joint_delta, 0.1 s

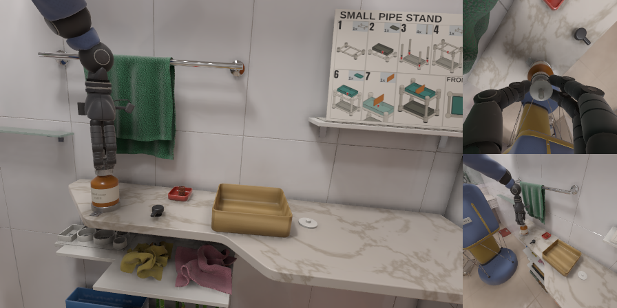R joints 142 -6 -112 116 -41 35 -75, 475 240 141, 0 0 -100, 38 -93 0, 29, tips 0 -26 175, 15 25 177, -15 26 178. Torso joints 446. Camera 702 -460 345, 17 95 -25, 98 -16 7

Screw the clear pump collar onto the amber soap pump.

R493503505499489499585484t500528488i500481493m500478492
